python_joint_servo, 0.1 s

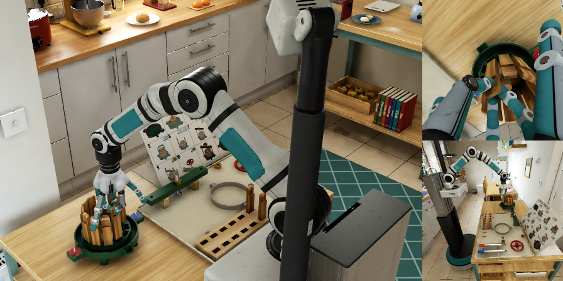R joints -10 44 87 0 48 10, 659 106 186, 0 0 -100, 100 -1 0, 6, tips 0 -10 147, 100 -33 140, 6 9 147, -7 10 146, -90 -30 145. Torso joints 864. Base. Camera -493 864 1251, 60 -61 -52, -72 -70 0
arm.servo_j([-0.172, 0.775, 1.514, 0.003, 0.846, 0.176])
arm.gripper.move(0.006)
arm.move_thumb(0.000, -0.010, 0.147)
arm.move_index(0.100, -0.033, 0.140)
arm.move_middle(0.006, 0.009, 0.147)
arm.move_ring(-0.007, 0.010, 0.146)
arm.move_little(-0.090, -0.030, 0.145)
torso.move(0.864)
base.move(0.000, 0.000, 0.000)

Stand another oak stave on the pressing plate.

arm.servo_j([-0.172, 0.778, 1.521, 0.003, 0.837, 0.175])
arm.gripper.move(0.000)
arm.move_thumb(0.000, 0.004, 0.138)
arm.move_middle(0.000, -0.002, 0.140)
arm.move_ring(0.000, 0.000, 0.140)
